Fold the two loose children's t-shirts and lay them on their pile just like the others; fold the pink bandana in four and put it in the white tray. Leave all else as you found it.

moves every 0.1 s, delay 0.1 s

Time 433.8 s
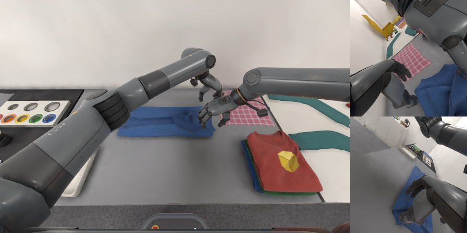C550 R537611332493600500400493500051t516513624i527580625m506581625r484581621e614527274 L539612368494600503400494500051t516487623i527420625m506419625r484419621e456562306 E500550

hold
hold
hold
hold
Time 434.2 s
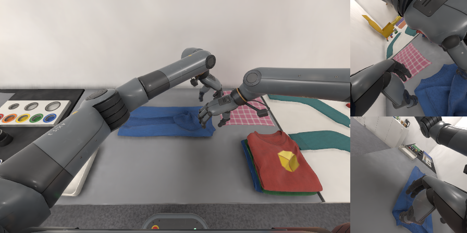C550 R537611332493600500400493500051t516513624i527580625m506581625r484581621e614527273 L539612368494600503400494500051t516487623i527420625m506419625r484419621e456562306 E500550

hold
hold
R500502500 L500502500 B500500500
R500508500e500508500 L500508500e500508500
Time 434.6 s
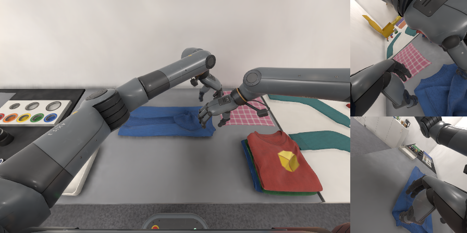C550 R537611332493600500400493500051t516513624i527580625m506581625r484581621e614527273 L539612369494600504400494500051t516487623i527420625m506419625r484419621e456562306 E500550

R500515500e500516500 L500515500e500516500
R500517500e500518499 L500517500e500518500
R500512500e500513499 L500512500e500513500
hold
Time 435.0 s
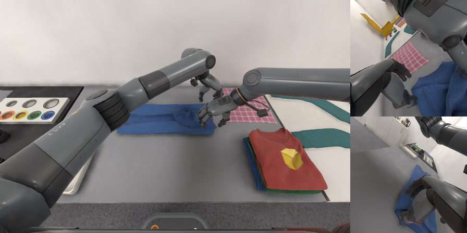C550 R537611332493600500400493500051t516513624i527580625m506581625r484581621e614527273 L539612368494600504400494500051t516487623i527420625m506419625r484419621e456562306 E500550

hold
R500500500
L500501500
hold
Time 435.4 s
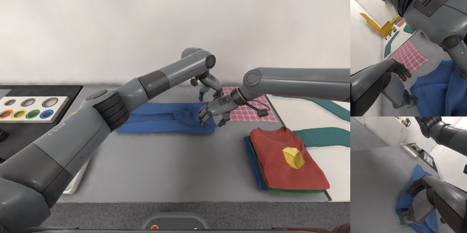C550 R537611333493600500400493500051t516513624i527580625m506581625r484581621e614527274 L539612369494600504400495500051t516487623i527420625m506419625r484419621e456562306 E500550

R500501500 L500502500
R500506500 L501506500
R501512500 L501512500
R502514501 L502515500
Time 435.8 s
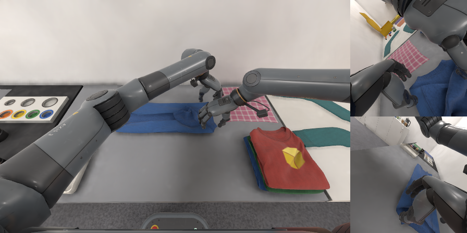C550 R537612333493600500400493500051t516513624i527580625m506581625r484581621e614528274 L539613369494600504400495500051t516487623i527420625m506419625r484419621e456563306 E500550

R502514501 L501515501
R501513501 L502514500
R501512500 L501513499
R501509500 L500509500
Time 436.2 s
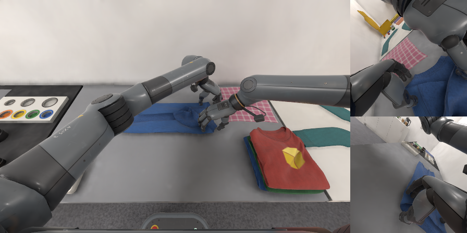C550 R538618333493600500400493500051t516513624i527580625m506581625r484581621e613530276 L540620369495600503400495500051t516487623i527420625m506419625r484419621e459565305 E500550

R501506500 L499507501
Lt501500500
R501505500 L500506501i500499501
Rt501499500
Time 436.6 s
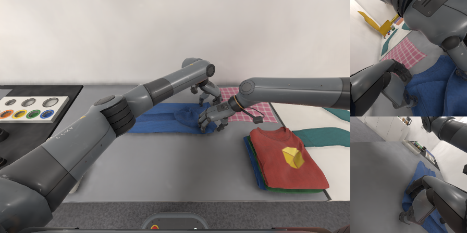C550 R538619334494600501400494500051t516513624i527580625m506581625r484581621e613531277 L541621369496600504400496500051t516487623i527420624m506419625r484419621e460566305 E500550

R501504500t501502500i500498500m500498500r500498500 L499505501t501497501i500501501m500503500r500503500
R500504500t501507500i500496500r501494500 L498505501t501492500i500503500m500502500r501506500
R499504500t501516498i499492499m500495499 L497505501t501484498i499508499m500504499
R497504500t502527495i499486498m500492498 L496505501t502474494i499515497m500507498r500505500
R497503500t502528493i499485497m500491498r500496500 L495505501t502474493i499517497m500509498r500504500
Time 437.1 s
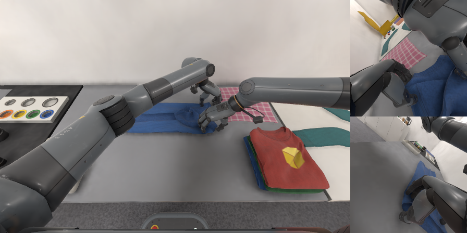C550 R538619333494600500400494500045t517517623i526577625m506579624r485576621e613531277 L540621369496600504400496500043t517481623i526421625m506422624r485424621e459566305 E500550

R497502500t503527491i499482496m500489498r500494500 L495504501t502473491i498519496m500511498r500506500
R498502500t502519493i499485497m500490499r501493500 Lt502481493i499515497m500511499r501507500
R498503500t501512496i499488497m500491499r501493500 L497502500t501489496m500509499r501507500
R498503500t501508498m500493500r501494500 L496503500t501492498m500506500r501507500
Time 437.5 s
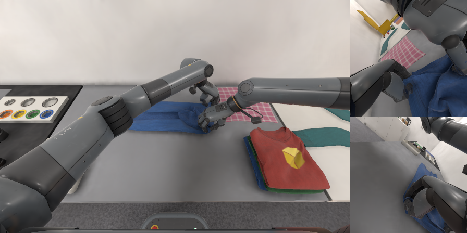C550 R536620333493600500400493500002t519546616i525562622m506567622r485569621e613532277 L539621369495600504400495500003t519456617i525439622m506434622r485430621e458566305 E500550

R498503500t501506499i499491498m500494500r501494500 L496504501t501493498i499509498r501506500
R497503500t501507498i499490498m500495500 L496504501t501492498i499510498m500505500r500505500
R497504500m500495500r500496500 L495505501m500505499r500504500
R498504500t501511495i499488496m500494499r500496500 L495505501t501488495i499513496m500506498r500503500
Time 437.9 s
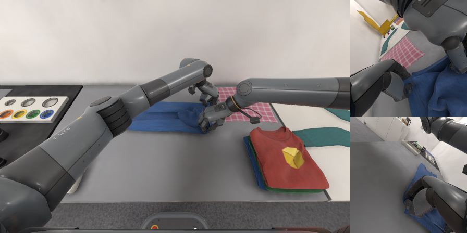C550 R535620333493600500400493500000t518546618i525561623m506561622r486562621e612532278 L538621369495600504400495500001t518456618i525438623m506437623r486438621e456567305 E500550

R498504500t502514494i499487495 L495506501t502483492i499516494m500507497r500503500
R497504500t502516493i499485495m500493498r500497500 L494505501t502482491i499517494m500508497
R497504500t503519491i499484494m500493498 L494505501t502481490i498518493
R497504500t503519490i499483493 L495506502t502480490i498519493m500508497r500501500
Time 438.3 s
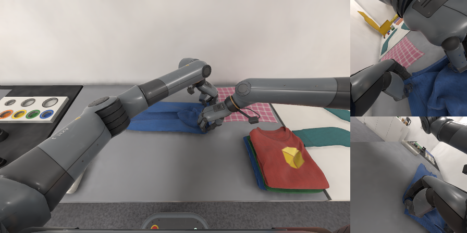C550 R534620334493600500400493500000t518545619i525560623m506559623r486558621e612532278 L537621369495600504400495500000t518455619i525438624m506439623r486442621e455567305 E500550

R497504500t503521490i499482493m500492497r500498500 L495505502r500501500
R497504500 L495505501t503480490i498520493m500508497
Lm500509497r500502500
Rt503521489i498481492m500491497r500499500 Lt503479489i498521492
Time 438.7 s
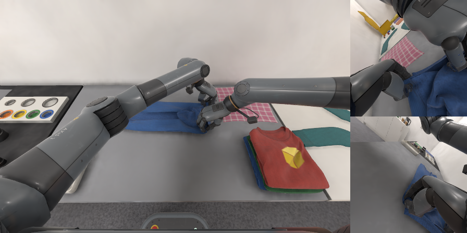C550 R533620334493600501400493500000t518546619i525559624m506559623r487556621e612532279 L536621369495600504400495500000t518455619i525438624m506440623r487443621e454567305 E500550

Rt503522489r500499500 Li498521492m500509496
Lt503478489m500509496r500501500
R499504500m500490496r500499500 Li498521492
Ri498480492r500499500
Rt503522488 Li498522491m500510496r500501500
Rr500499500 Lt503477488
R500503500t504523488 L496505502
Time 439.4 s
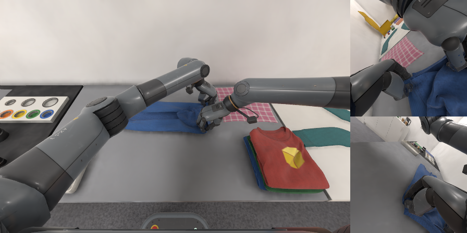C550 R533619334493600501400493500000t518545620i525559625m506558624r487554621e612532279 L536621369495600504400496500000t518455620i525439625m506441624r487445621e454567305 E500550

R499499500m500490496 L496501502
R498494500499500499500i498480491r500499500 L496496501r500501500
R497488500i498479491m500489496 L496488501
R496481500500500499500t504524487 L495481500
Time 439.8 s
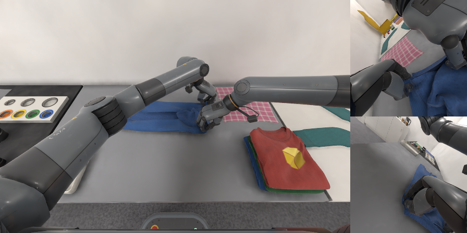C550 R532617333494600500400494500000t518546620i525559625m506558624r487553621e612531278 L535620368495600503400495500000t518456620i525439625m506441624r487446621e453567305 E500550

R493476500500500498500m500489495 L493476499
R490474500500500498500r500499500 L491474499
R487474500500500498500 L488474500499501499500
R484474500500500498500e493486503 L484474501499501498500
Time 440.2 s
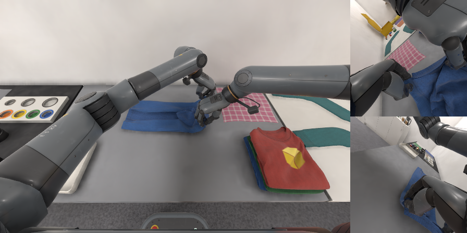C550 R529607333496600500400496500000t518545620i525559625m506558625r487552621e611527277 L532609369495600504400495500000t518456620i525439625m506441624r487446621e449564306 E500550

R480476500499500497500 L480475500500500498500
R478478500 L479477500500500497500
R478480501500500498500 L478480500500500497500
R479482500500500497500 L479482500500500498500
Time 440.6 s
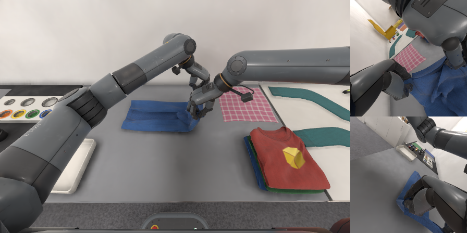C550 R521597333499600499400499500000t518545620i525559625m506558625r487552621e608522280 L523598369499600504400499500000t518456620i525439625m506441624r487446621e440562307 E500550

R477483500500500497500 L478482500500500497500
R475483500501500497500 L476483500499500497500e478495497
R474483500501500497500 L473484500499500497500
R473484500500500497500e479487513 L472484500500500497500
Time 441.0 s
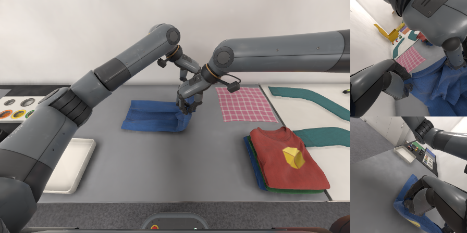C550 R511589333504600499400504500000t518545620i525559625m506558624r487552621e602518284 L513591369503600503400503500000t518455620i525439625m506441624r487446621e431561306 E500550

R472485501500500497500 L472485500500500497500
R471487500500500497500 L472486500500500497500i498523491
R471489500501500497500 L472488500500500497500
R471491500501500497500 L471490500499500497500t503476488m500510496
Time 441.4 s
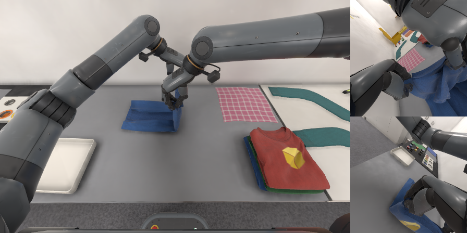C550 R500584333508600499400508500000t518545620i525559625m506558624r487552621e592513290 L503585369507600504400507500000t518455620i525439625m506441624r487446621e421561303 E500550

R471493500500500497500e472491511 L471493500499500497500m500511495
R472496500500500496500 L471496500500500496500t503475487i498523490r500501500
R471499500500500495500 L471500499500500495500
R470502500500500495500 L470502500500500495500i498524490
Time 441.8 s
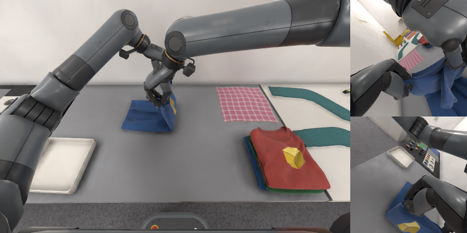C550 R486580333515599499401515500000t518545620i525559625m506558624r487552621e581510295 L489582369514599504401514500000t518455620i525439625m506441625r487447621e413562300 E500550

R471506500501500495500 L470505500500500495500
R471508500501500494500e464498508 L470508500500500494500
R471510499501500494500e462499507 L471510500499500494500
R471511499501500494500e463502506 L471511500499500494500
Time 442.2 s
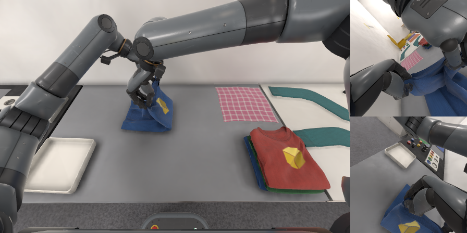C550 R473583333524597499403524500000t518545620i525559625m506558624r487552621e566509300 L476584369522597504403522500000t518455620i525439626m506441625r487447621e405566294 E500550

R473512500500500494500e464506505 L472512500500500494500
R475513500500500494500e465508504 L475513500500501494500
R476516500501500495500e467510503 L476516500500501494500
R477518500501500494500e465511501 L476519500500500494500
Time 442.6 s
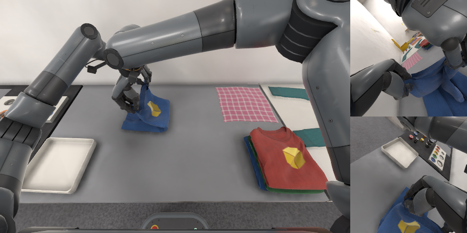C550 R462589333533594499406533500000t518545620i525559625m506558624r487552621e549512302 L465589369531595503405532500000t518455620i525439626m506441625r487447621e401570289 E500550

R477521499500500494500e464514500 L477522500500500494500
R478523499500500494500 L478522500500500494500
R481524500501500494500 L481524500499500494500
R484523500501500494500 L484524500499500494500
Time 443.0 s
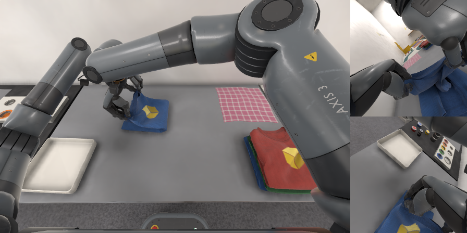C550 R453598333542591499409542500000t518545620i525559625m506558624r487552621e534518302 L455599369540591503409540500000t518455620i525439626m506441625r487447621e399574285 E500550

R487521499500500495500 L487521500500500495500
R491518499500500496500 L490518500500500495500
R494513500501500496500 L494514499500500496500
R496509500 L496509500
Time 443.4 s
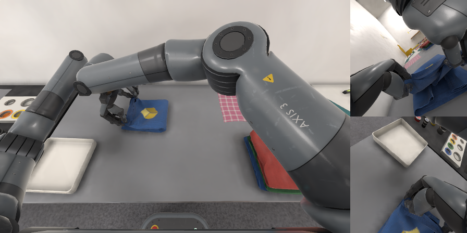C550 R448606333548588499412548500000t518545620i525559625m506558624r487552621e523527301 L450607369547588503412547500000t518455620i525439626m506441625r487447621e400578284 E500550

L498504500
R500501499500499500500 L500501500500500500500
hold
R500500500500500500500
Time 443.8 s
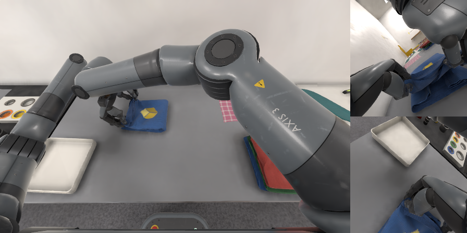C550 R447609333550587500413550499000t518545620i525559625m506558624r487552621e520529300 L449610369549587503413549500000t518455620i525439626m506441625r487447621e400579283 E500550

L500501500
R501502500500500501500 L501503500500500501500
R501505500500500503500 L502505500500500503500
R502507501500500505500e508498503 L504507500501500504500e497498500
R502507502500500506500t504524487 L504507500501500505500t503478489i498522491m500510496
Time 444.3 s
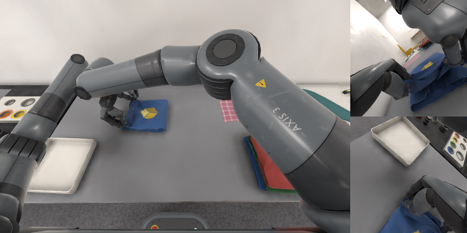C550 R447610333548587500413548500000t518545620i525559625m506558624r487552621e522529301 L449611369547588503412547500000t518455620i525439626m506441625r487447621e401579284 E500550

R501505501500501507500t502516493i499484494m500492497r500502500 L502506500500500506500t502485493i499518493m500508496
R501504500500501507500t500499500i500495498m500499499r499506500 L502504500500500506500t501488495i499516494m500508497
R501502500500500506500t499489503i500501500m500502500r499508500 L501502500500500506500t501493498i499512496m500505498r500498500
R501501500500500505500t499487504i500502500m500503500r499507500 L501501500500500505500t499504501i500505498m500501499r499494500
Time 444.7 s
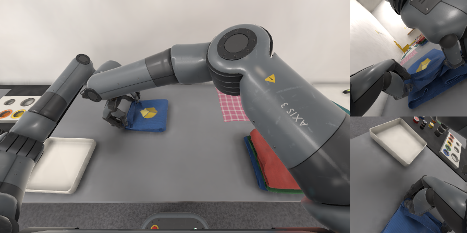C550 R447612334540592499408540500000t518545620i525559625m506558625r487554621e526528302 L450614369540592504408540500000t518456620i525439626m506441625r487447621e400578284 E500550

R500501500500500505500t499484503i500505500m500506500r499507500 L500501500500500505500t499513503i500498499m500496500r499492499
R500501500500500505500t500491501i500503500m500503500r500503500 L500501500500500505500t499511502i500499499m500498499r499493500
R500500500500500505500t500494500i501505500m500505500r500506500 L500500500500500505500t500515502i501492500m500492500r499491500
R500501499500500505500t500500499i500502500m500502500r500502500 L500500499500500505500t500506501i500497500m500497500r500496500
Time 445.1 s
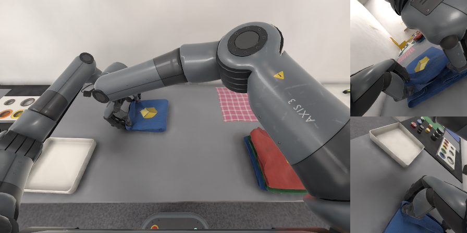C550 R447613334532595500405532500017t516529624i525562625m506563624r486562621e531527304 L450614369532595503405532500010t517466623i525439624m506439625r486440621e399577284 E500550

R500501500500500505500t500496500i501506500m500506500r499506500 L499500499500500505500t500507500i501493500m500493500r499493500
R500500500500500505500t500499500i500503500m500503500r500502500 L499500500500500505500t500501500i500498500m500498500r500497500
R499500500500500505500t500493500i501507500m500507500r499507500 L499500500500500504500t500506500i501493500m500493500r499493500
R499500500500500505500t500498500i500502500m500502500r500502500 L499500500500500504500t500502500i500498500m500498500r500498500
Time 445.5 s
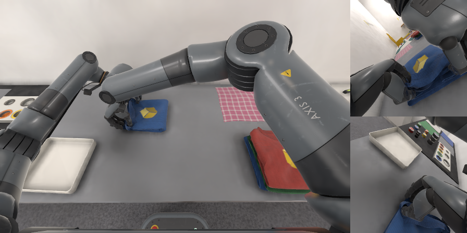C550 R447613333525597500403525500025t516526624i525567625m506567624r486567621e534528305 L449614369525597503403525500024t517474624i525433624m506433624r486433621e399576284 E500550

R499501499500500505500t500493500i501507500m500507500r499507500 L499500500500500505500t500507500i501493500m500493500r499493500
R499500500500500505500t500498500i500502500m500502500r500502500e505498501 L499500500500500505500t500502500i500498500m500498500r500498500
R498500500500500505500t500493500i501507500m500507500r499507500 L499500500500500505500t500507500i501493500m500493500r499493500
R497500500500500504500t500498500i500501500m500501500r500502500 L498500500500500504500t500502500i500498500m500498500r500498500
